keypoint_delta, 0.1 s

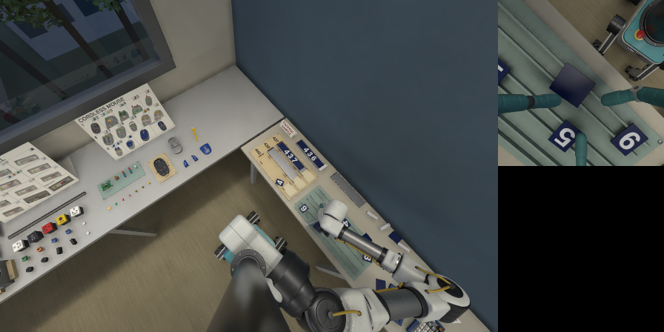R 368 1122 115, 5 100 -4, -77 6 64, 56, tips 0 -34 178, 30 17 178, -29 17 178. Base. Camera 1145, 0 93 36, 100 0 0

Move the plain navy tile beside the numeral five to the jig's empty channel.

R518510464499500489503502506t500500500i500500500m500500500 B500500500
